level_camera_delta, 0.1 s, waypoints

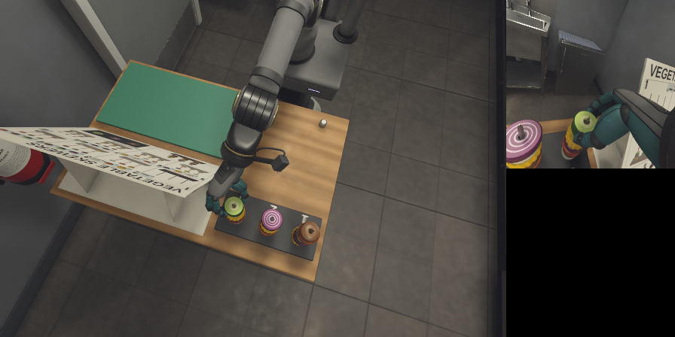R -35 540 112, 21 92 -33, -84 0 -54, 35, tips 13 14 105, 18 61 105, 3 61 105. Base. Camera 690, 1 94 34, 100 -1 0

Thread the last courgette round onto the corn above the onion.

R500515500500500500486t500501500i500500500m500500500 B500500500
